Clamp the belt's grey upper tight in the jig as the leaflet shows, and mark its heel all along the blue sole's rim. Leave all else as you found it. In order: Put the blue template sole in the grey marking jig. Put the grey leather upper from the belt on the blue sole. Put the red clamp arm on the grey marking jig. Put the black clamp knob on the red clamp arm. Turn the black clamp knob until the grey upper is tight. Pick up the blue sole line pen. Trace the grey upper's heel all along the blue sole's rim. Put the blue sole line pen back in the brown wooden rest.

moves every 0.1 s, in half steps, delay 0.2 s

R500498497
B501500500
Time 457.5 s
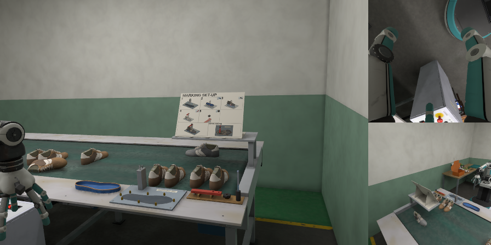C510 R376597439500600500403500525158t500410647i585472647m553573647r447573647l415472647e326522351

B505498500
B511497499
B517495498
B522494498
B527492498
B532490497
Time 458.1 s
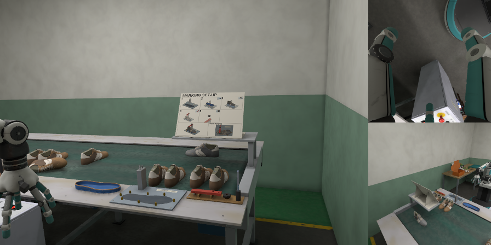C510 R379597443500600500403500525158t500410647i585472647m553573647r447573647l415472647e329522357

B537489496
B541488496
B544487496
B548485495
B552484495
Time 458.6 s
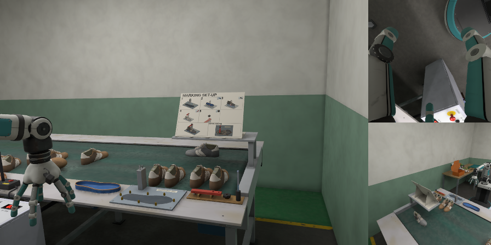C510 R389597457500600500404500527158t500410647i585472647m553573647r447573647l415472647e338522370

R503500500 B555483495
B557483495
B558483494
B560482494
B561482494
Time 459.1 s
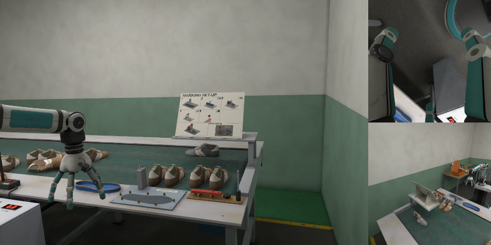C510 R409597483500600500404500528158t500410647i585472647m553573647r447573647l415472647e358522400

B562481495
B561481495
B561482494
B559483494
B558483494
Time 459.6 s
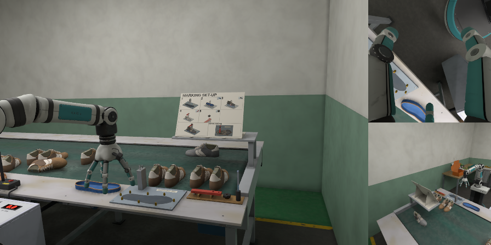C510 R428597507500600500405500530158t500410647i585472647m553573647r447573647l415472647e373522423

B556483495
B553484495
B550485495
B547486496
B543487496
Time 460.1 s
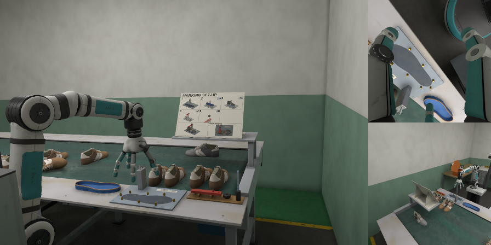C510 R450597534500600500405500532158t500410647i585472647m553573647r447573647l415472647e395522453

B539488496
B535489497
B530491497
B524493498
B519494498
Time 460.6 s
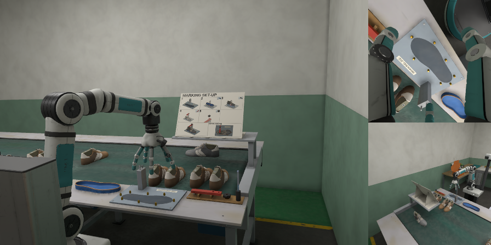C510 R464597550500600500406500534158t500410647i585472647m553573647r447573647l415472647e406522467

B514496499
B509498499
hold
hold
hold
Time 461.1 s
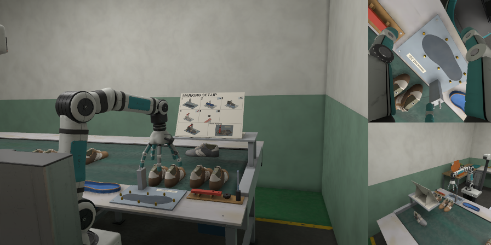C510 R470597557500600500406500534158t500410647i585472647m553573647r447573647l415472647e412521475

hold
R497498500500502500500
R480494507500516500500t500504500i496501500m498497500r502497500l504501500
R455492519500534500500t500507500i493502500m496494500r504494500l507502500
R428498533500554500500t500510500i491503500m494492500r506492500l509503500
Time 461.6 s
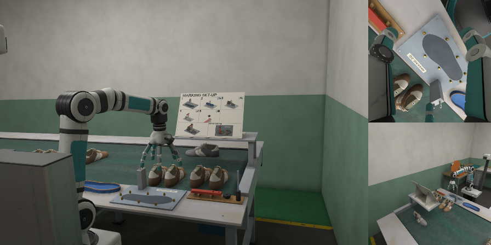C510 R470597557500600500406500535158t500410647i585472647m553573647r447573647l415472647e412522475

R406506542500570500500t500510500i490503500m494492500r506492500l510503500
R397510547500576500500t500509500i490504500m494491500r506491500l510504500
R394512547501578501500t500506500i490504500m494491500r506491500l510504500
R397516547501578501500t500505500i490504500m494491500r506491500l510504500
R397518547501578501500t500505500i490503500m493491500r507491500l510503500
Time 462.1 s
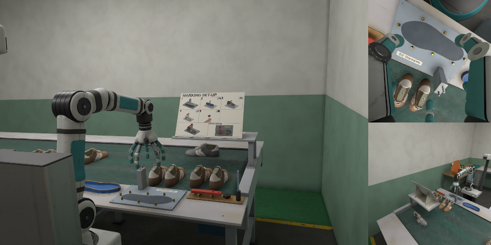C510 R447598568501600499441501581134t500425647i571477647m544561647r456561647l429477647e408521476

R396522549501576501500t500507500i491502500m494493500r506493500l509502500
R393524548501576501500t500508500i496501500m497497500r503497500l504501500
R390526551501562501500t500508500i497501500m498498500r502498500l503501500
R384530554501536501500t500501500i495502500m497495500r503495500l505502500
R381538553501514501500t500511500i477508497m486480497r514480497l523508497
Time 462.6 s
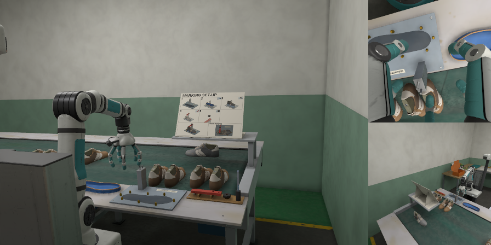C510 R422603580501600499501501600112t500433647i559480647m537551647r463551647l441480647e406522481

R381542553t500499500i500500499m500500499r500500499l500500499
R387550554t500502500i505498500m503504500r497504500l495498500
R396558549i511496501l489496501
R416560538
R446554524
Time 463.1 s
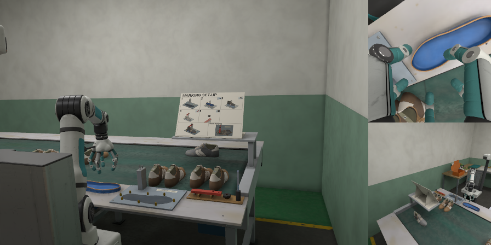C510 R388616596501600499518501598102t500439647i555482647m534546647r466546647l445482647e398528500

R475540511i501500500l499500500
R494518503
hold
hold
hold
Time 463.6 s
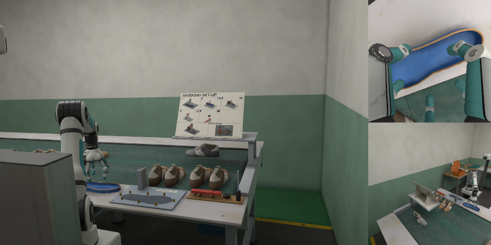C510 R377626601500600500517500599105t500439647i557481647m535549647r465549647l443481647e396531506

hold
hold
R502496496
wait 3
R507516493500502500500
R512532486
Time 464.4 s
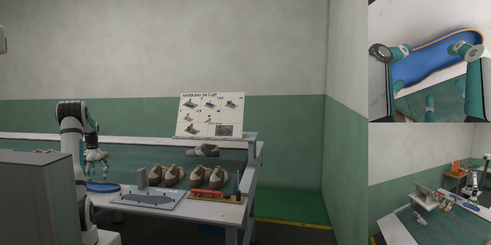C510 R378626601500600500517500599105t500439647i558481647m535549647r465549647l442481647e396531505

R512544486
R508546490
R505540493
R502526496
R501512499
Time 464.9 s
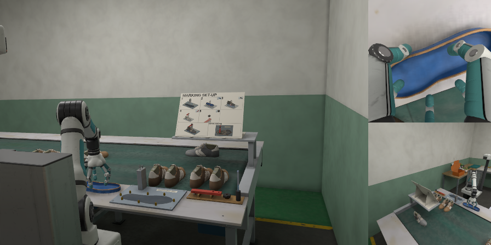C510 R380636599500600499518500598105t500439647i558481647m535549647r465549647l442481647e396532507

hold
hold
R502498496t500501500i498500500m499499500r501499500l501500500
Rt500505500i495501500m497496500r503496500l505502500
Rt500508500i492502500m495493500r505493500l508503500
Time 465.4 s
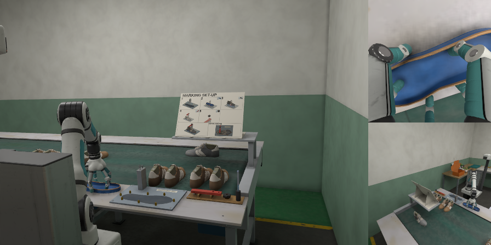C510 R380638599500600500518500598105t500439647i558482647m535549647r465549647l442481647e396533508

Rt500510500i489502500m494491500r506491500l511503500
Rt500511500i489503500m493490500r499501500l511503500
Rt500500499i488503500m500501500l511504500
Ri488504500l511504500
Rt500502499i495502500m499498499r501499500l505502500
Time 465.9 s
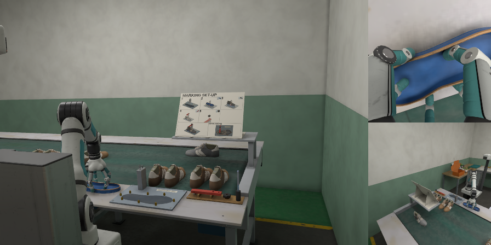C510 R380639598500600500518500598091t500447648i546485647m530542647r467545647l454485647e396532508

Rt500507499i498501498m496493498r505493499l503501498
Rt500511499i496501498m492488498r508489499l505501498
Rt500512498i493502497m491487497r508488498l508502497
Rr507491498l506502498
Rt500512498i494502498m494489498r506491498l506502498
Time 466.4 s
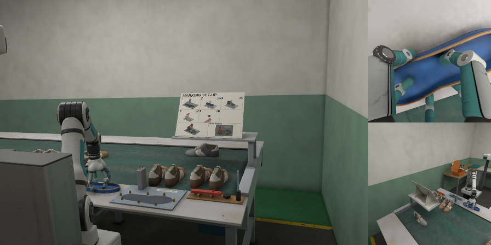C510 R380639598500600500518500598084t500449647i536488645m527540646r470541646l465488645e396532508

Rt500513498i495502499m496491499r505492499l505502499
Rt500513498i496502499m497492499r504492499
R500492497i496501500m496491499r503492499l503501500
R498474489
R500452476
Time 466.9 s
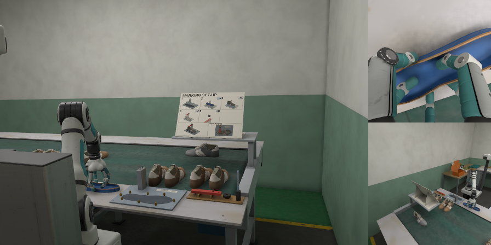C510 R380639598500600500518500598072t500456646i529491643m524534646r474537646l471491643e396532508

R522438450
R550436428500502500500t500511497i497501499m495490497r505492498l504501499
R582448423
R600464429500502500500
R612478436500502500500
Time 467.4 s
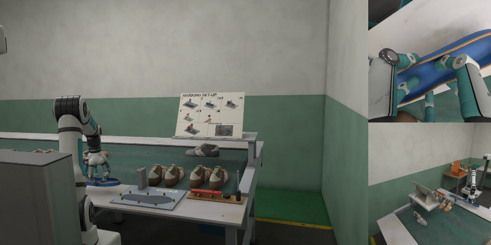C510 R389625585500600500519500598066t500458646i525492643m523531646r475534646l475492643e400525491

R616484441
R620492445499504499500
R622498450
R621504452
R623510454499502499500
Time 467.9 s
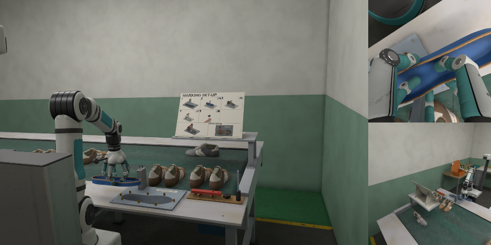C510 R416622571500600501521499598064t500459646i524492642m522530645r476533646l476492642e405522478

R620518457
R611526462499502499500
R584534470499502499500
R553534481t500510497m497494498r502494498
R525522491
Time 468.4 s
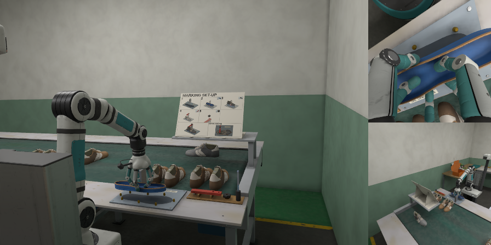C510 R448628560499600500523500597064t500459646i524492642m522530645r476533646l476492642e409522476

hold
R501498499
hold
R501498499500502500500
R501502499
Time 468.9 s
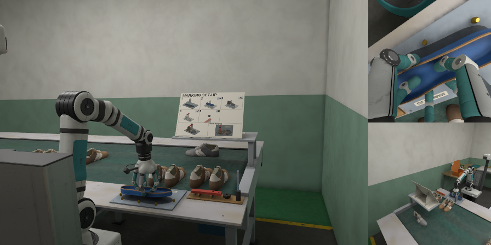C510 R451631559500600500523500597063t500459646i524492642m522530645r476532645l476492642e411522478

R501504499501502501500
R501508499501502501500
R500510497
R500510497
R500508497
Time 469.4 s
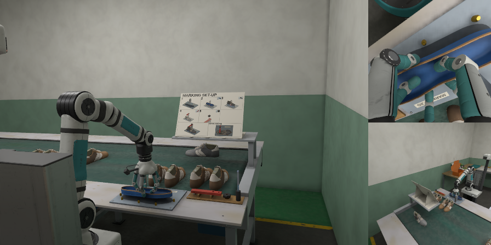C510 R451633559499600500524500597063t500459646i524492642m522530645r476532645l476492642e411522479

R501508499
R501510499
R500510497
R500510497
R500508497
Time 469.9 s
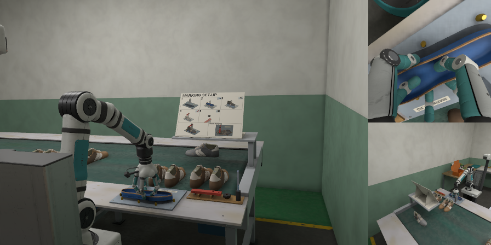C510 R451636559499600500524500597063t500459646i524492642m522530645r476532645l476492642e412522480

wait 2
R501502499t500507498m498495499r501496499
Rt500502500m499498500r500498500
Rt500499500m500501500r500501500
Ri501500500m501501500l499500500
Rr499501500
Rt500500499i502499500m501501500l498499500
R500500497t500498500i504499500m502502500r497502500l496499500
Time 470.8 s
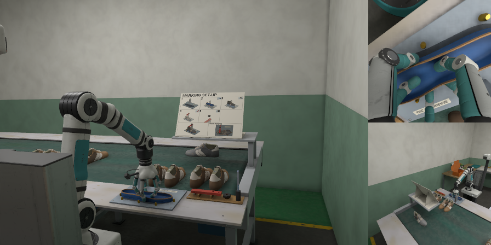C510 R451637559499600500524500597067t500457646i525492642m522531645r475534646l475492642e412523481

Rt500494500i511496502m506507501r495506500l489496502
Rt500489500i519494503m509511501r492510500l481494503
Rt500485501i522493504m512515501r490513501l477493504
Ri520494503r493510501l479493503
Rt500495501i517495502m504506501r497505501l481494502
Rt500501500i514496500m501501500r501500500l483495501
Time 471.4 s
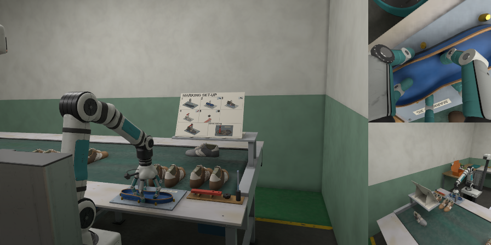C510 R451637559500600500524500597096t500443646i543486646m532544646r466545646l458486645e412522481

Ri511496500m499499500r502498500l486495500
Ri508497500l489496500
Rl491497500
hold
Ri502499500l497500500
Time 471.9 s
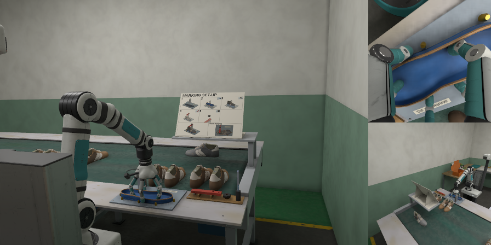C510 R451637559500600500524500597100t500442647i558481646m534547646r466547647l441481646e412522481

Ri501500500l499500501
Ri499500500l501501501
R501498499i498501500l502501501
R501488499i497501500l503502501e501486501
R501474499i496501500l504502500e501472501
R500462497i497501500l504502500e501460501
R500454497l504501500e500456500
R499446499e499454496
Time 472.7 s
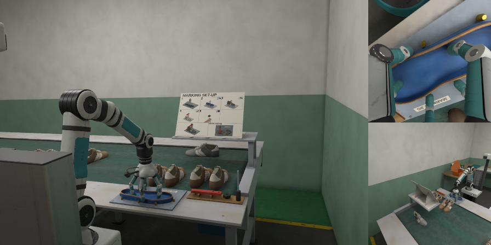C510 R451634559500600500524500597100t500442647i557481646m534547646r466547647l441481647e412520481

R500446500e499456496
R501450499e499458499
R501458499e500458500
R500458497e500458500
R500456497e500458500
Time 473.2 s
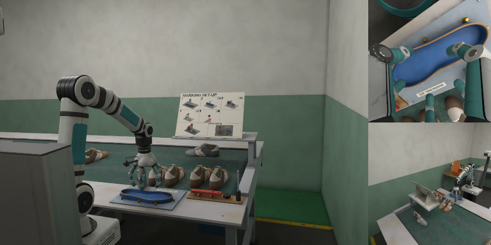C510 R451621559499600500524500597100t500442647i555482646m534547646r466547647l445482647e412508480

R500454497e500458500
R501458499e501458501
R501458499e501458501
R501456499e500458500
R500458497e500458500
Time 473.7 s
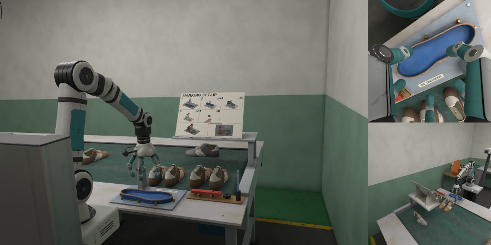C510 R451610559499600500524500597100t500442647i555482646m534547646r466547647l445482647e412497480

R500460497e501458501
R500456497e500458500
R501456499e500458500
R501456499e500458500
R500456497e500458500
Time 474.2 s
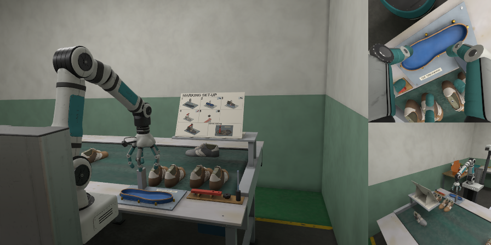C510 R451598559499600500524500597100t500442647i555482646m534547646r466547647l445482647e412483480

R500458497e500458500
R500462497e501458501
R500468497e503460506
R501476499e503468506
hold
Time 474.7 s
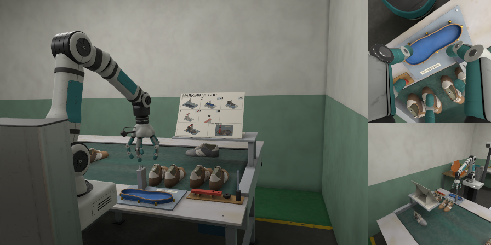C510 R451587559499600500524500597100t500442647i555482646m534547646r466547647l445482647e412472481

R500496497
hold
hold
hold
R501496499
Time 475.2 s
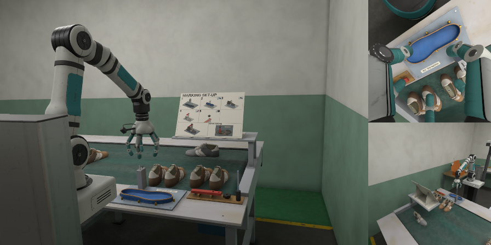C510 R451585559499600500524500597100t500442647i555482646m534547646r466547647l445482647e412470481

R501490499e501492501
R500480497e501480501
R500470497e500468500
R500460497e500462500
R500450497e499458499
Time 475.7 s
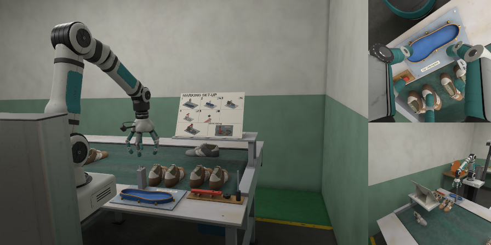C510 R451582559499600500524500597100t500442647i555482646m534547646r466547647l445482647e412468481

R500444497e499456496
R500448497e499456496
R501454499e500458500
R501456499e501458501
R501456499e500458500
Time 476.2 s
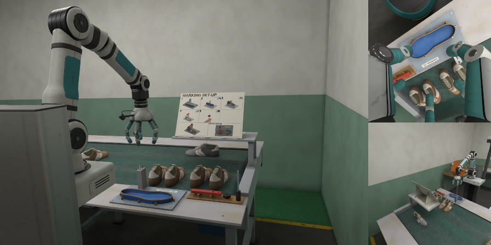C510 R451568559499600500524500597100t500442647i555482646m534547646r466547647l445482647e412455480

R500458497e500458500
R500458497e500458500
R500456497e500458500
R502456496e500458500
R502456496e500458500
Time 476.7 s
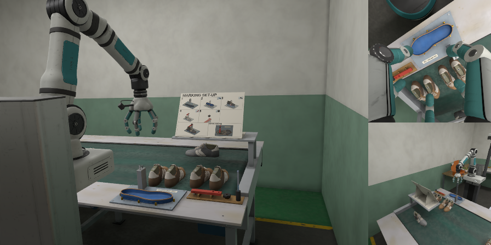C510 R451557559499600500524500597100t500442647i555482646m534547646r466547647l445482647e412444480

R501456499e501458501
R501456499e501458501
R500456497e500458500
R500458497e500458500
R500458497e500458500
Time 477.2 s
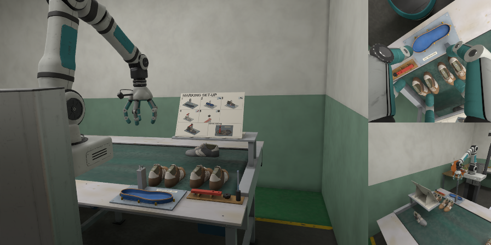C510 R451547559499600500524500597100t500442647i555482646m534547646r466547647l445482647e412435480

R500458497e501458501
R500456497e500458500
R500460497e501458501
R503470497e504460507
R503482497e503472506
